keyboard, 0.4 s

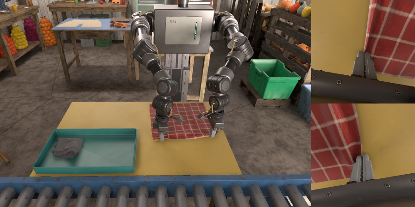R 37 739 811, 0 100 2, 9 2 -100, 2. L 299 739 842, 0 100 0, -9 0 100, 2. Base. Camera 1572, 0 55 84, 100 -1 0

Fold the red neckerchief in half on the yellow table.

R> r16 w5 x1 L> r16 w5 x1
